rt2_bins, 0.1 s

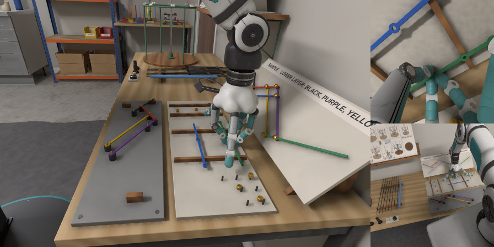R 687 -187 17, 0 0 -100, 98 -20 0, 7, tips 0 -11 147, 113 -37 129, 7 9 147, -8 10 147, -113 -37 129. Camera 425 -589 320, 29 82 -49, 95 -31 4

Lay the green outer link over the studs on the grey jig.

0 128 128 128 128 128 128 255 128 129 128 127 128 129 128 128 128 128 128 128 131 129 130
